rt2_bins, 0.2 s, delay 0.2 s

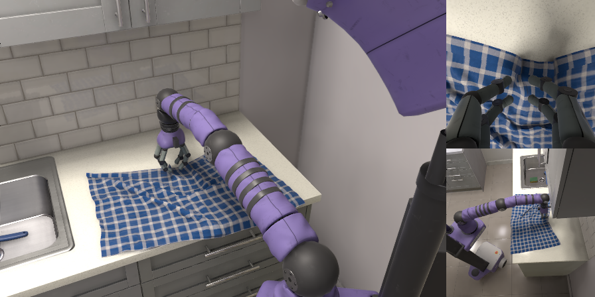R 484 -550 960, 0 0 -100, -83 -56 0, 26, tips 19 -21 147, 18 20 146, -18 20 146, -18 -21 146. Camera 168 629 1860, 10 -82 -57, -99 -12 0

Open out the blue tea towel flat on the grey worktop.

0 128 128 128 128 128 128 202 128 128 128 128 128 128 128 128 128 128 128 128
